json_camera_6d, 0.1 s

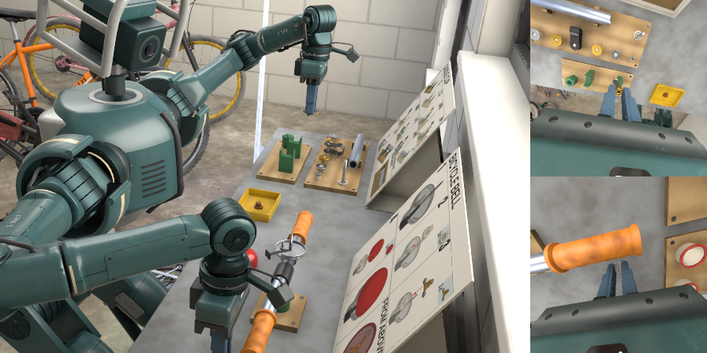R -63 253 879, -7 90 43, -24 40 -89, 11. L 109 -164 1459, -6 90 42, -24 40 -89, 12. Base. Camera 656, 6 -90 -43
{"right": {"position": [-0.063, 0.253, 0.879], "rotation": [0.969, 0.162, -0.186, -0.236, 0.401, -0.885], "gripper": 0.011}, "left": {"position": [0.109, -0.164, 1.459], "rotation": [0.969, 0.156, -0.190, -0.238, 0.398, -0.886], "gripper": 0.012}, "base": [0.000, 0.000, 0.000]}

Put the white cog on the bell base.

{"right": {"position": [-0.060, 0.214, 0.861], "rotation": [0.969, 0.163, -0.185, -0.237, 0.401, -0.885], "gripper": 0.000}, "left": {"position": [0.109, -0.164, 1.459], "rotation": [0.969, 0.156, -0.190, -0.238, 0.397, -0.886], "gripper": 0.000}, "base": [0.000, 0.000, 0.000]}
